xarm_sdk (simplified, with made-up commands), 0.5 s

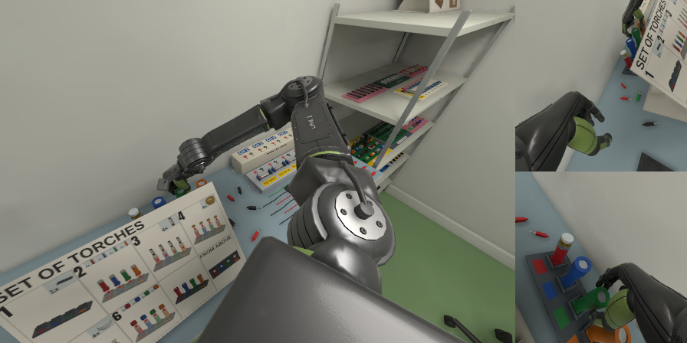R 491 -285 126, 0 0 -100, 100 7 0, 42, tips 15 19 124, 24 75 125, 6 75 126, -10 40 66, -21 39 60. L 557 195 232, 0 0 -100, -50 87 0, 13, tips 15 -27 124, 15 -66 125, 7 -44 74, -10 -40 66, -21 -39 60. Base. Head -59 44. Camera 66 -71 618, 37 -62 -70, -86 -51 0
right.set_servo_cartesian([491.4, -285.2, 125.6, -179.7, 0.0, 94.3])
right.set_gripper_position(368)
right.move_thumb(14.5, 18.7, 124.2)
right.move_index(24.2, 75.3, 125.4)
right.move_middle(6.4, 75.2, 125.5)
right.move_ring(-10.1, 40.2, 66.1)
right.move_little(-21.0, 38.8, 59.7)
left.set_servo_cartesian([556.6, 194.5, 231.7, -180.0, 0.0, -149.9])
left.set_gripper_position(113)
left.move_thumb(15.1, -27.1, 124.4)
left.move_index(15.2, -66.2, 125.5)
left.move_middle(6.6, -43.6, 74.3)
left.move_ring(-9.9, -39.8, 65.7)
left.move_little(-21.2, -39.1, 59.7)
base.move(0.0, 0.0, 0.0)
head.move(-59.1, 44.1)

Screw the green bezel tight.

right.set_servo_cartesian([490.8, -284.9, 126.3, -179.6, -0.1, 94.3])
right.set_gripper_position(144)
right.move_thumb(15.6, 35.3, 121.3)
right.move_index(23.3, 64.9, 124.5)
right.move_middle(6.3, 65.3, 123.5)
right.move_ring(-10.1, 40.2, 64.1)
right.move_little(-21.0, 39.8, 57.7)
left.set_servo_cartesian([556.7, 194.4, 231.6, -179.9, -0.1, -149.9])
left.set_gripper_position(110)
left.move_thumb(15.5, -27.3, 124.4)
left.move_index(14.7, -65.7, 125.3)
left.move_middle(6.5, -43.7, 74.3)
left.move_ring(-10.0, -39.9, 65.7)
left.move_little(-20.9, -39.0, 59.7)
head.move(-59.0, 44.1)
